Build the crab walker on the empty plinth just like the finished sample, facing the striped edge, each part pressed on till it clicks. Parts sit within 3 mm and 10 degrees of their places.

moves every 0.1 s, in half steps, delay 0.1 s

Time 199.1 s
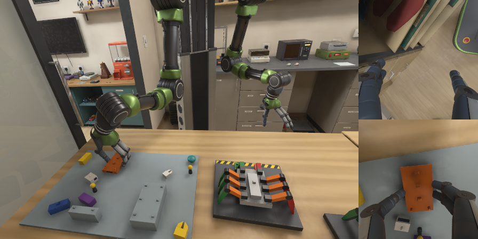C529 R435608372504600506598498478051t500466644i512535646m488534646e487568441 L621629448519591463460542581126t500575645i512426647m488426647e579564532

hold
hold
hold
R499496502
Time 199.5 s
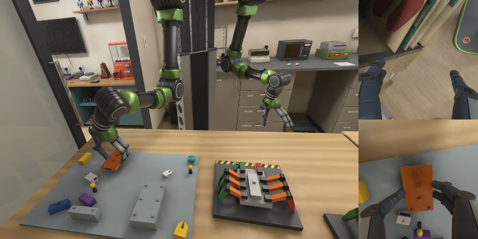C529 R435605372504600506598498478051t500466644i512535646m488534646e487567440 L621629448519591463460542581126t500575645i512426647m488426647e579564532

hold
R501494503499500502500
R501474503497502503500
R506450502491504505500
R518432499474512515500
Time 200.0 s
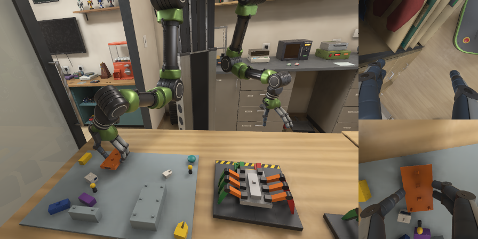C529 R435603372503600505598498478051t500466644i512535646m488534646e487567440 L621629448519591463460542581126t500575645i512426647m488426647e579564532

R534424497455522524500
R545432495438532528500
R555444493428538526500
R563456490424542515500
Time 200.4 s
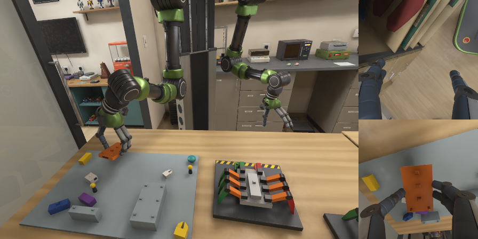C529 R439592370490598482594504466051t500466644i512535646m488534646e491569447 L621629448519591463460542581126t500575645i512426647m488426647e579564532

R570466484423546502500
R576472480426548486500
R582478476429550472500
R585482473438550456500
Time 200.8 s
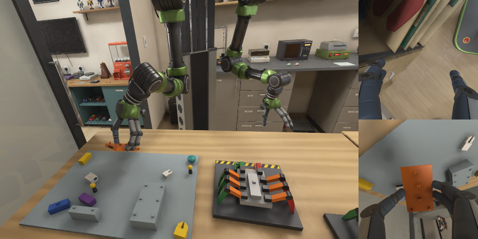C529 R450587367479583449583487445051t500466644i512535646m488534646e496569462 L621629448519591462460542581126t500575645i512426647m488426647e579564532

R590486473447548445500
R591488471458546436500
R594492468467544429500
R595494466474544424500
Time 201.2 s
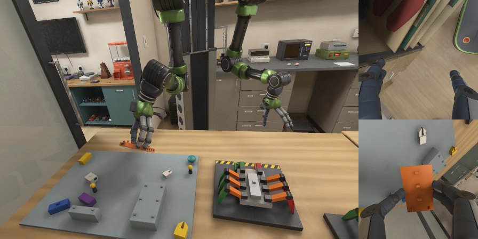C529 R464584362485571431557449436051t500466644i512535646m488534646e496568468 L621629448519591462460542581126t500575645i512426647m488426647e579564532

R595496466480544420500
R595498466484542419500
R595498466489542419500
R596498465493542419500
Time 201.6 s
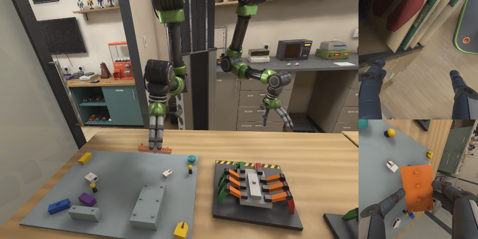C529 R479584356496566425515426435051t500466644i512535646m488534646e496568465 L621629448519591462460542581126t500575645i512426647m488426647e579564532

R596498465496542418500
R597498465500544419500
R597498465504544419500
R598498464510546421500
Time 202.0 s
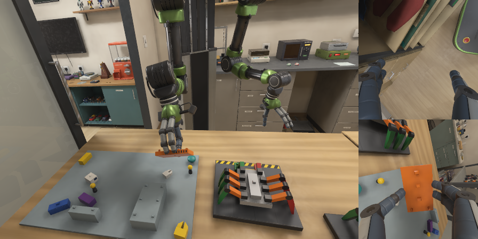C529 R495584350505563423467428439051t500466644i512535646m488534646e495569462 L621629448519591462460542581126t500575645i512426647m488426647e579564532

R598498464518546423500
R598498464526550429500
R596498463535550434500
R594498464544554443500
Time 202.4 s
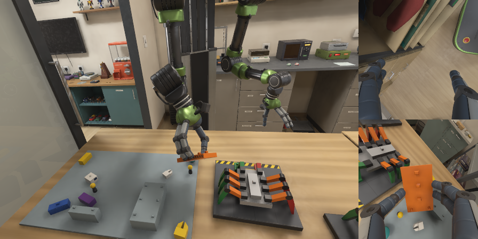C529 R510584344511567427428455448051t500466644i512535646m488534646e494569457 L621629448519591462460542581126t500575645i512426647m488426647e579564532

R592496463552554450500
R587496463560556462500
R584496466566556474500
R581496467570556484500
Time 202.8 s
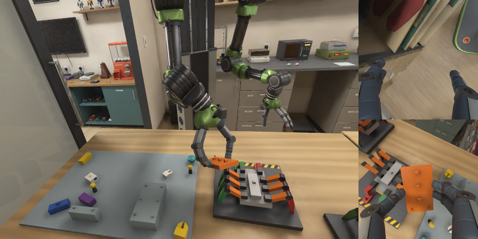C529 R524584339510583445407488465051t500466644i512535646m488534646e495568445 L621629448519591462460542581126t500575645i512426647m488426647e579564532

R581498469570558493500
R581500467567562500500
R583504468560564506500
R575514473543558507500
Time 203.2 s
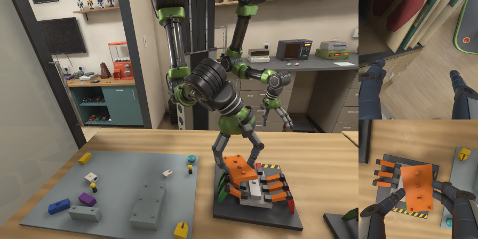C529 R536585334501597478400500495051t500466644i512535646m488534646e500564426 L621629448519591463460542581126t500575645i512426647m488426647e579564532

R561524480524548504500
R539532490510532502500
R519532495
R506526501
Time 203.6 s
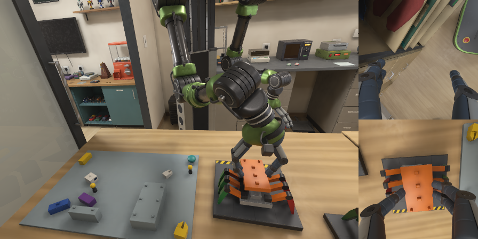C529 R546589330495600493402496519051t500466644i512535646m488534646e506560416 L621629448519591463460542581126t500575645i512426647m488426647e579564532

R502518501
hold
hold
hold
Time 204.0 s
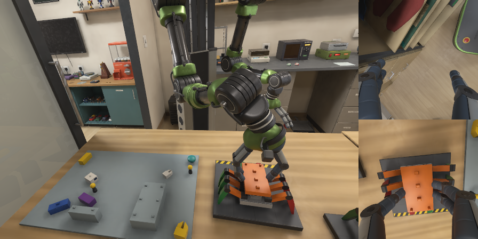C529 R546592330495600493402496521051t500466644i512535646m488534646e507560417 L621629448519591462460542581126t500575645i512426647m488426647e579564532

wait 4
R497500501
R497500501501500498500
R497502501
R499504502
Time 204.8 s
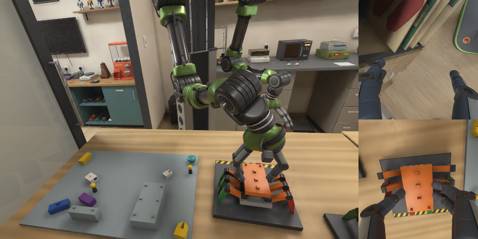C529 R546592330495600493402496521051t500466644i512535646m488534646e506560417 L621629448519591463460542581126t500575645i512426647m488426647e579564532

R499506502
R500508504
R499508502
R499508502
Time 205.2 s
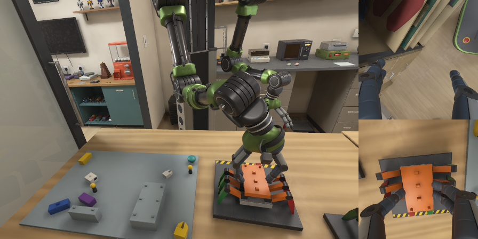C529 R546594330495600494402497521051t500466644i512535646m488534646e506560417 L621629448519591462460542581126t500575645i512426647m488426647e579564532

hold
R499502502
hold
hold
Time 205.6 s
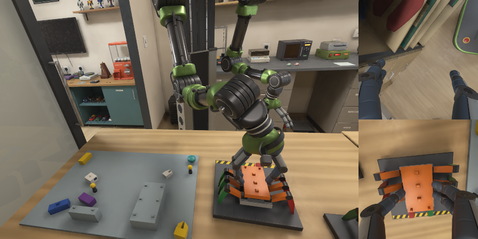C529 R546595330495600494402497521051t500466644i512535646m488534646e506560417 L621629448519591463460542581126t500575645i512426647m488426647e579564532

R499508502
R499516502
R499524502
R499528502
R497530501t500535487i500468490
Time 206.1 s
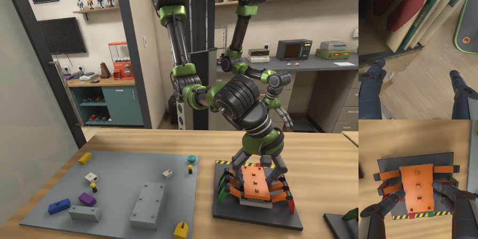C529 R546595330496600493402497521051t500467644i512535646m488535646e506560417 L621629448519591462460542581126t500575645i512426647m488426647e579564532

R497526501t500536486i500470491m500469491
R497514503
R498500504
R498494504
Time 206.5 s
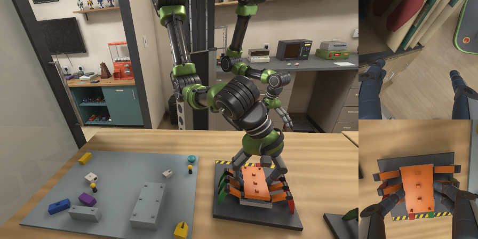C529 R546596330495600493402497521051t500467644i512535646m488535646e506560417 L621629449519591462460542581126t500575645i512426647m488426647e579564532

R498492504
R498492504
hold
hold
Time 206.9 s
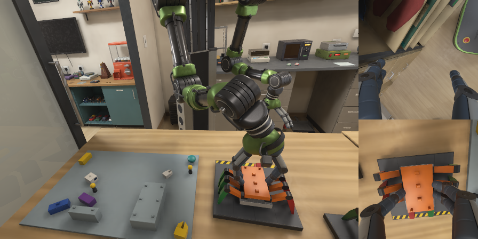C529 R546595330495600494402497521051t500467644i512535646m488535646e506560417 L621629448519591463459542581126t500575645i512426647m488426647e579564532

hold
R499496502t500519495i500484497m500484497
R499498502t500501500i500499500m500499500
Rt500499500i500501500m500501500
Rt500498500i500503500m500503500
Rt500497500i500504500m500504500
R499498502t500497500
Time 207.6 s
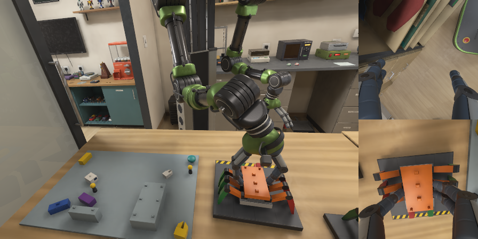C529 R546595330495600494402497521057t500463644i512537646m488537647e506560417 L621629448519591462460542581126t500575645i512426647m488426647e579564532

R499492502i500502500
R499486502
R499474502t500498500
R493466501500498500500t500504501i500496500m500496500
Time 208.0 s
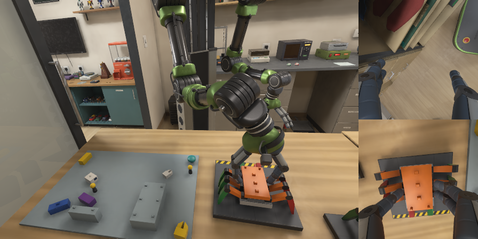C529 R546594330495600493402497521062t500461644i512540646m488540647e506560417 L621629448519591463460542581126t500575645i512426647m488426647e579564532

R462456501498484499500t500512501i500488500m500488500
R426454501494468498500m500488500
R394462503478454495500t500511500i500488500m500488500
R378476505460446496500t500505500i500495500m500495500
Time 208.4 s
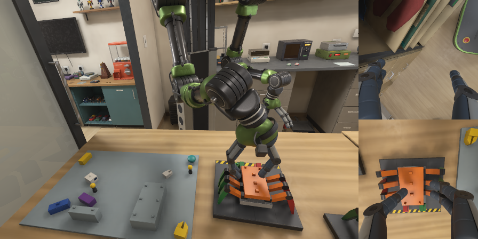C529 R540587330497600491401498511042t500471645i512530646m488530647e505560416 L621629448519591462460542581126t500575645i512426647m488426647e579564532

R375490508444446500500t500504500i500496500m500495500
R377496508435446505500
R377498508435448516500t500511497i500492498m500491498
R376498506436450527500t500503499i500498499m500497499
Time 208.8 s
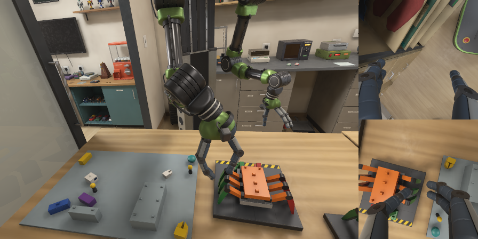C529 R520586330504593463402497483031t500476645i512525646m488524647e497564426 L621629448519591462460542581126t500575645i512426647m488426647e579564532

R372500504444454539500t500498500i500499500m500500501
R368502503453456549500t500495502m500503501
R364502503463458560500i500501501
R362500502472460566500
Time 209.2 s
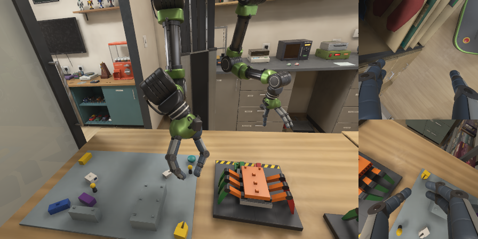C529 R500586330499578437412470463029t500477645i512523646m488522647e493567438 L621629448519591462460542581126t500575645i512426647m488426647e579564532

R360500501483464571500
R360500501492466575500
R360500501500470576500
R360498501508470577500
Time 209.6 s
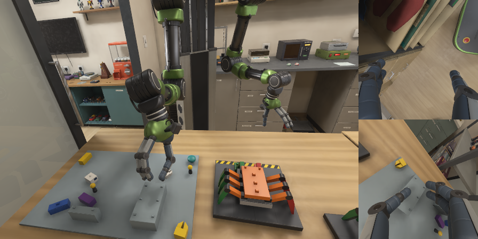C529 R478586330485568428439437453030t500476646i512523646m488523647e491568440 L621629448519591462460542581126t500575645i512426647m488426647e579564532

R358500501515472576500
R357498498521472574500
R357500498526472572500
R357500498531470570500
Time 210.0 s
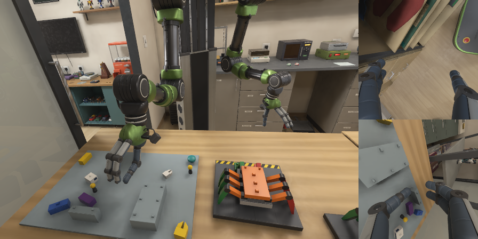C529 R455586329470564429476423440030t500476646i512523646m488523647e489567437 L621629448519591462460542581126t500575645i512426647m488426647e579564532

R357502498538468564500
R357504498544466560500
R357508498551464550500
R360512497557462540500
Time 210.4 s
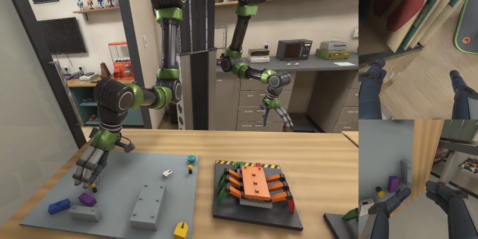C529 R433587329461566436513435425030t500476646i512523646m488523647e485565430 L621629448519591462460542581126t500575645i512426647m488426647e579564532

R374514494565462521500
R394516494574464501500
R416518493580470482500
R437520495579476468500
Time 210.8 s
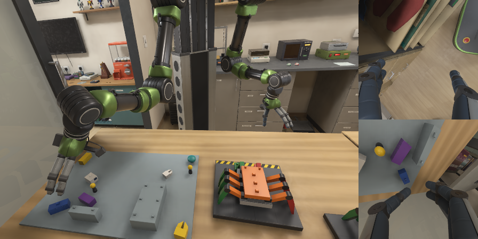C529 R414590329465582454536467413030t500476646i512523646m488523647e477559417 L621629448519591462460542581126t500575645i512426647m488426647e579564532

R456526496566482467500
R474530500551490472500
R488534503532494481500
R496532505
